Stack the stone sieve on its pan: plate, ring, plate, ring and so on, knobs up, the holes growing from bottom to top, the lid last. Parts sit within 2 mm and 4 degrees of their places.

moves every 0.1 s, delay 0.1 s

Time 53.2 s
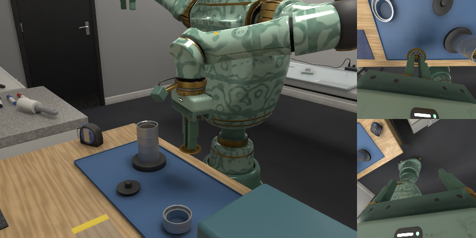C522 R454506537500600500458500591110e455476606 L503578407500600499458500591012e572509387

L464484534
L463489535
L463493536
L467499533
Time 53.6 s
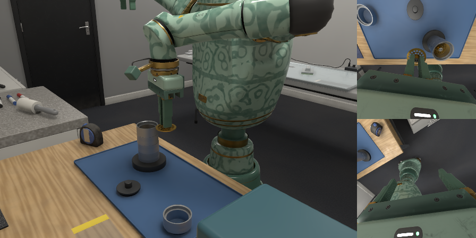C522 R454506537500600500458500591110e455476606 L489571421500600500458501591012e552503389

L473503527
L484503516
hold
hold
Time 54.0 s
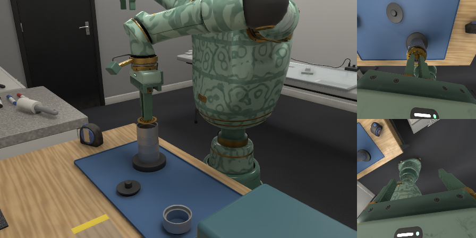C522 R453506537500600500458500591110e455476606 L477572433501600500458501591012e537501394

hold
L501500500500499500500
hold
L501501500500500500500
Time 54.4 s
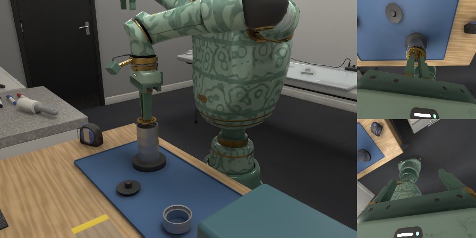C522 R454506537500600500458500591110e455476606 L477572433500600500458500591012e537501394

L501503499
L501505499
L501505499
L501505500
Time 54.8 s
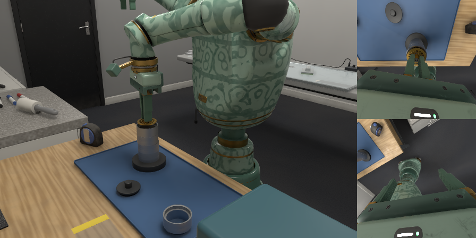C522 R454506537500600500458500591110e455476606 L478573433500600500458500591012e537502394

L501505500
L500505500
L500506500
L500506501
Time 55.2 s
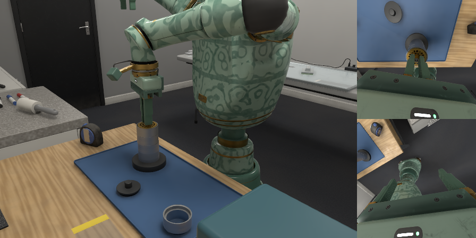C522 R454506537500600500458500591110e455476606 L478575432500600500458500591012e537503394

L501504500
L501501500
hold
hold
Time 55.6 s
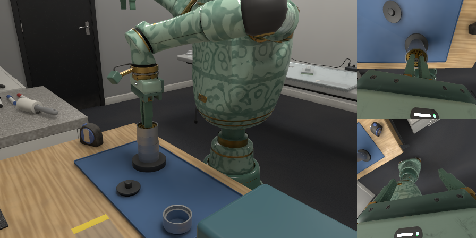C522 R454506537500600500458500591110e455476606 L478577433500600500458500591012e537504394

L500501500500500500512
hold
hold
hold
L501495501
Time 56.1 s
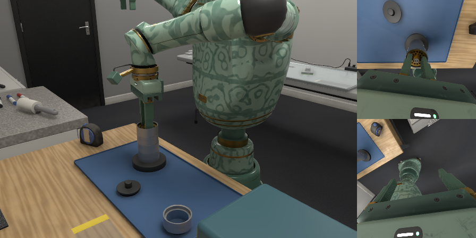C522 R454506537500600500458500591110e455476606 L478577432500600500458500591024e537505394

L501485501
L503481493
L507487478
L512497465
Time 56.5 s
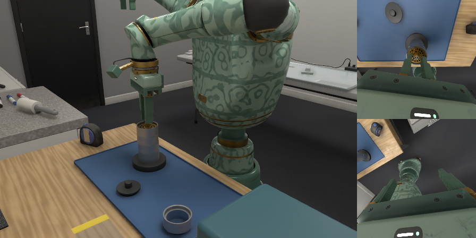C522 R453506537500600500458500591110e455476606 L478573432500600500458500591024e538502394

L516505457
L517511454
L516514454
L516516455
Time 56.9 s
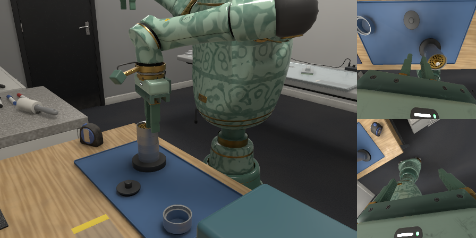C522 R454506537500600500458500591110e455476606 L483574415500600500458499591024e550505389

L516516455
L515517455
L515518455
L516518456
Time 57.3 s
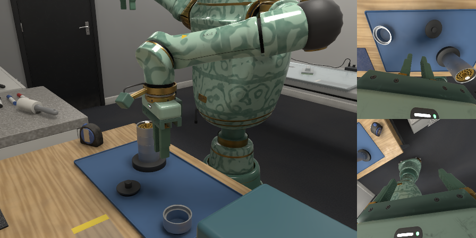C522 R454506537500600500458500591110e455476606 L489581396500600501458499591024e560510388

L516518456e508506499
L515518458e506503500
L513515463e504505500
L510511473
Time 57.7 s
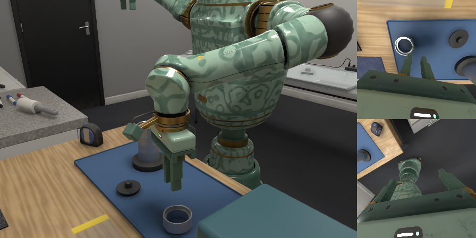C522 R454506537500600500458500591110e455476606 L495589377500600501458499591024e564513387

L505506487
hold
hold
hold
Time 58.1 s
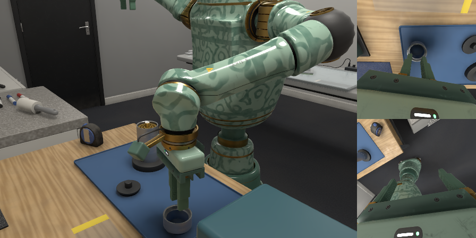C522 R454506537500600500458500591110e455476606 L498592370500600500458500591024e565515387

hold
L498502499500500500540
L497504499500500499540
L498506500500500499529
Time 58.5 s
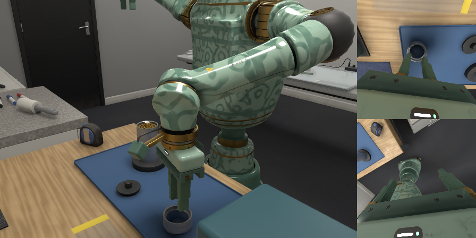C522 R454506537500600500458500591110e455475606 L498592370500600500458500591044e565515387

L500507500500500500500
L501508500
L501510500
L500517500
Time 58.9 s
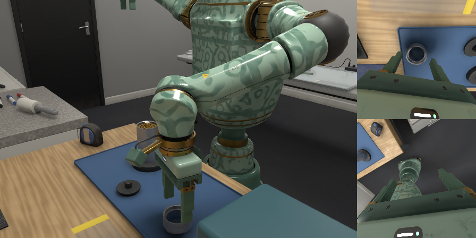C522 R454506537500600500458500591110e455475606 L497596370500600500458500591073e563516387

L500521500
L500516501
hold
hold
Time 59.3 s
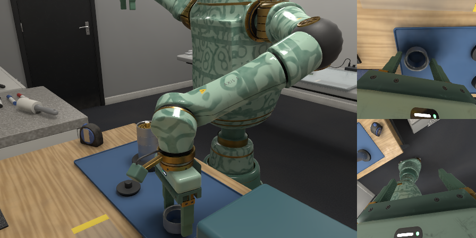C522 R453506537500600500458500591110e455476606 L497603370500600500457500591073e561519388

hold
hold
L501499500500500500460
L501499500500500500460
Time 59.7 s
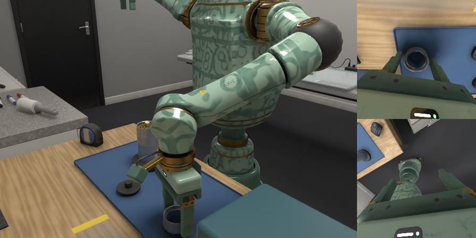C522 R454506537500600500458500591110e455475606 L497603370500600500458500591073e561519388

L500499500500500500460
L500500500500500500490
L500498500500500500490
L500489500500500500490
L500478502
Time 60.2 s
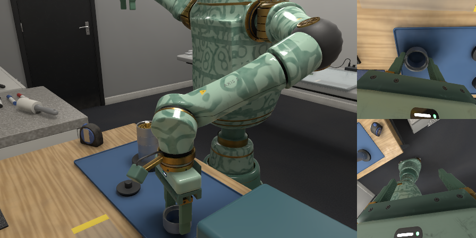C522 R454506537500600500458500591110e455476606 L497603370500600500458500591057e561519388

L497469511
L493465522
L489465533500500500500
L487467539
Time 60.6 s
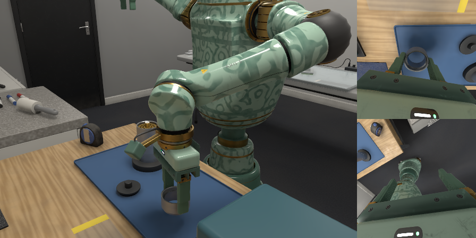C522 R454506537500600500458500591110e455475606 L496591374500600500458500591057e564515387

L486470543e492484501
L485472546
L485474547
L485477548
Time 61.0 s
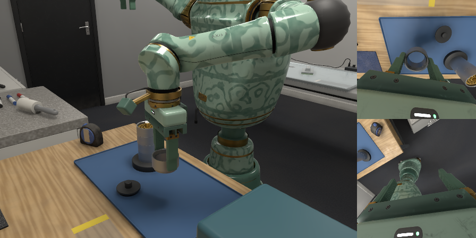C522 R454506537500600500458500591110e455475606 L490578391500600499458500591057e561509388

L484480549
L483484550
L483488551
L484493551
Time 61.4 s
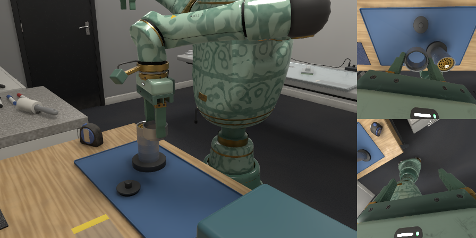C522 R454506537500600500458500591110e455475606 L484570411500600499458501591057e552504389

L485499546e468489511
L488503539e473493510
L493503523
hold
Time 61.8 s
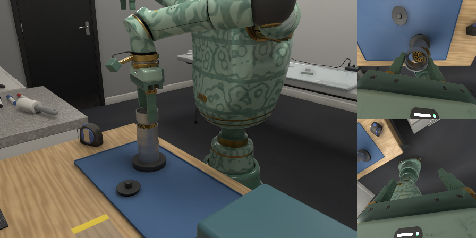C522 R453506537500600500458500591110e455476606 L478570431501600499458501591057e539500394

hold
hold
hold
L501502500
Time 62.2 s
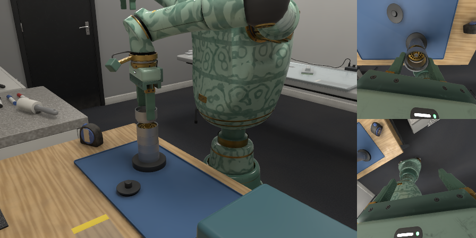C522 R454506537500600500458500591110e455476606 L477570433500600500458500591057e537500394

L502504500
L502505500
L501505500
L501505500
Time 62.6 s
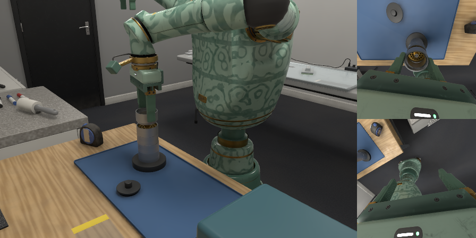C522 R454506537500600500458500591110e455476606 L478571433500600500458500591057e537501394

L501505500
L501505500
L500505500
L500505500
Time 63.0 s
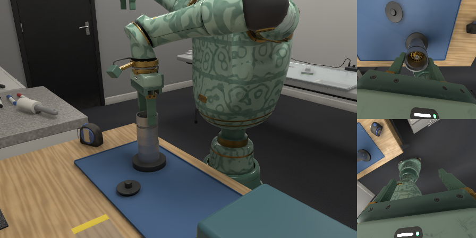C522 R454506537500600500458500591110e455476606 L478574432500600500458500591057e537502394

hold
hold
L501500501500500500512
hold
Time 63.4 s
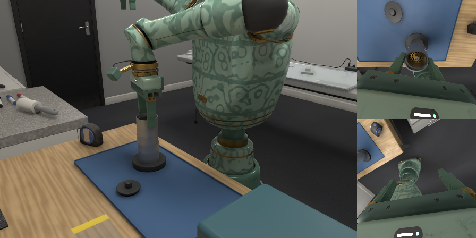C522 R454506537500600500458500591110e455476606 L478575432500600500458500591057e537503394

hold
L500490500
L500478500
L497471491
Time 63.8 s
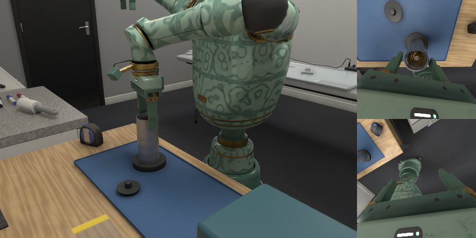C522 R454506537500600500458500591110e455476606 L478574433501600500458500591069e537502394

L494472478
L490487465
L488507456
L488525455
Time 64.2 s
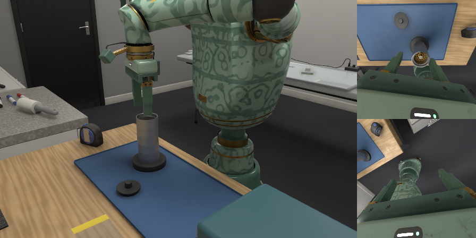C522 R454506537500600500458500591110e455476606 L475564424500600500458500591069e540499394

L489534459
L491542465
L493547471
L495547479
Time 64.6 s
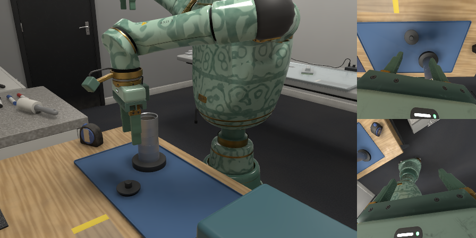C522 R454506537500600500458500591110e455476606 L470577407501600501458500591069e539507393

L496542486
L498529492
L500513497
hold
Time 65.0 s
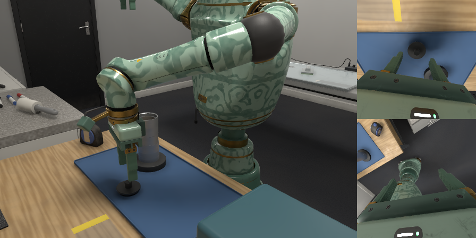C522 R453506537500600500458500591110e455476606 L468594400501600501458500591069e537517393

hold
L500500500
hold
L500502501500500500464
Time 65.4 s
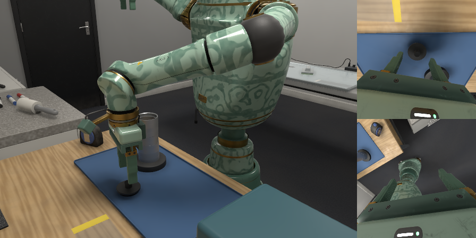C522 R454506537500600500458500591110e455476606 L468594400500600500458500591069e537517393

L499510501
L499517501
L500518501
L500514500
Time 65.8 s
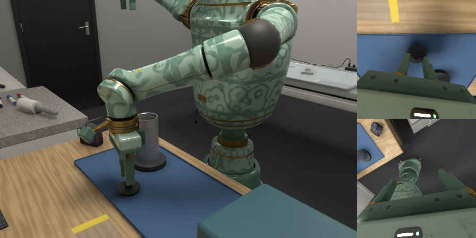C522 R454506537500600500458500591110e455476606 L468599401500600500457500591033e536519394

hold
L500502500
hold
hold
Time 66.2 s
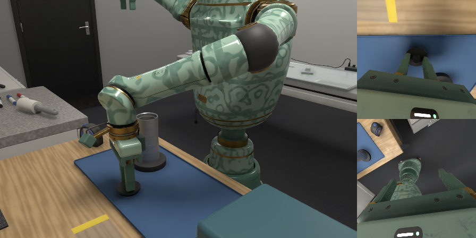C522 R454506537500600500458500591110e455476606 L468602401500600500458500591033e535521395

L501499500499500500467
hold
hold
hold
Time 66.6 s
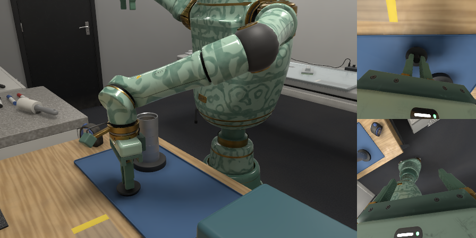C522 R454506537500600500458500591110e455476606 L468602401500600499457501591016e535521395

L500496500
L500487500
L500475501e503484498
L502462505
L503454510
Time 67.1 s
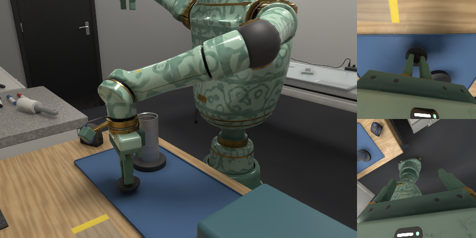C522 R453506537500600500458500591110e455476606 L468597401500600499458501591016e536518394

L505450516501500500500
L506449521
L508450527
L510455534
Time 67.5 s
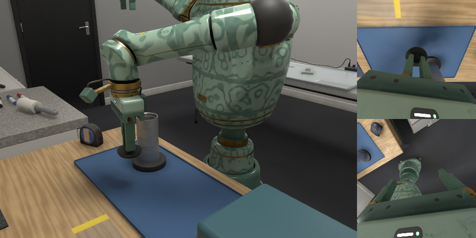C522 R453506537500600500458500591110e455475606 L470577407499600500458500591016e540508392

L512464542
L513477547
L513494544
L511504537
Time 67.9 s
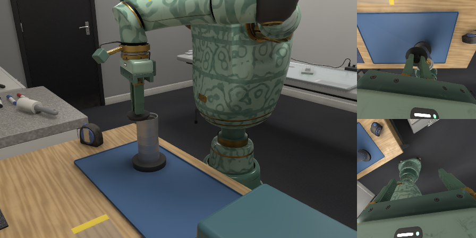C522 R454506537500600500458500591110e455475606 L474562423499600499458500591016e541498393

L507505521
hold
hold
hold
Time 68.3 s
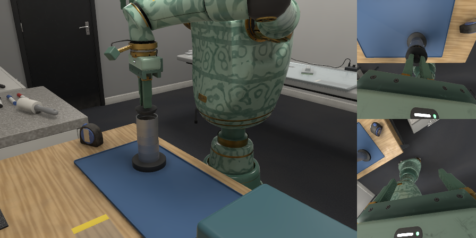C522 R454506537500600500458500591110e455475606 L478563432500600500458500591016e539497394

L500501501
L501503501
L501505501
L501505501
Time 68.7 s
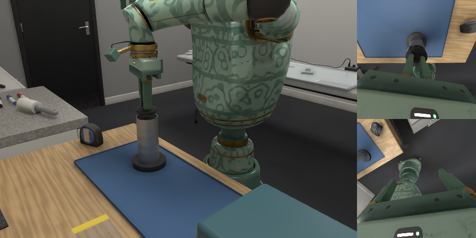C522 R454506537500600500458500591110e455475606 L478564432500600500458500591016e538498394

L501505501
L501505500
L501505500
L500506500
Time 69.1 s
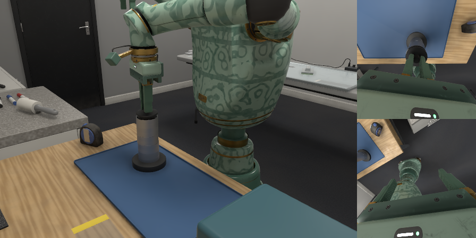C522 R454506537500600500458500591110e455475606 L478567433500600500458500591016e538499394

L500506500
hold
L501501500
hold
hold
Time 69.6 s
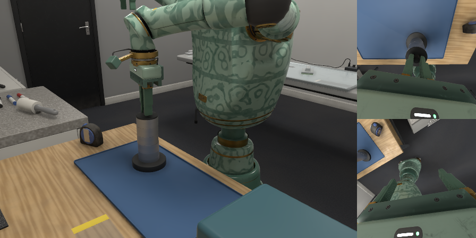C522 R454506537500600500458500591110e455475606 L478568433500600500458500591016e538500394

L500500500
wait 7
L500500500500500500539
hold
hold
hold
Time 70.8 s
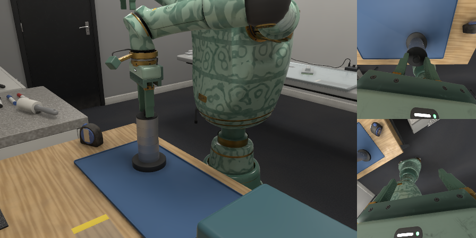C522 R454506537500600500458500591110e455475606 L478568432500600500458500591055e538500394

L501498501
L501490501
L501480500
L502469504
